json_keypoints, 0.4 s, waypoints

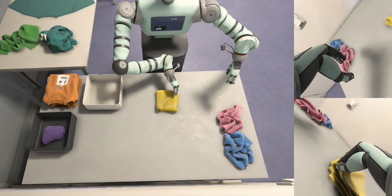R 446 50 794, 42 12 -90, 86 25 44, 0, tips 13 33 105, 16 42 105, 2 40 106. L 446 311 961, -9 0 -100, -99 8 9, 39, tips 13 -14 104, 18 -65 105, 3 -65 105. Base. Camera 948 -107 1797, -42 -2 -91, 2 100 -3
{"right": {"points": [395.4, 35.6, 901.7, 437.6, 47.2, 789.6, 454.9, 52.2, 798.4], "thumb": [12.9, 33.3, 105.2], "index": [16.2, 42.0, 105.4], "middle": [2.4, 39.7, 105.8]}, "left": {"points": [456.6, 310.6, 1080.2, 417.0, 313.5, 963.2, 475.6, 308.5, 958.1], "thumb": [12.7, -13.6, 104.4], "index": [17.6, -65.1, 105.3], "middle": [3.0, -65.2, 105.1]}, "base": [0.0, 0.0, 0.000]}

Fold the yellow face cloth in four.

{"right": {"points": [387.5, 34.0, 901.4, 429.8, 45.7, 789.2, 447.1, 50.7, 798.1], "thumb": [14.4, 49.5, 99.3], "index": [16.9, 30.4, 100.6], "middle": [3.8, 33.8, 102.8]}, "left": {"points": [456.8, 310.5, 1080.1, 417.1, 313.5, 963.1, 475.6, 308.5, 958.0], "thumb": [12.8, -13.4, 104.4], "index": [17.6, -65.8, 105.3], "middle": [3.0, -65.3, 105.0]}, "base": [0.1, 0.0, 0.000]}
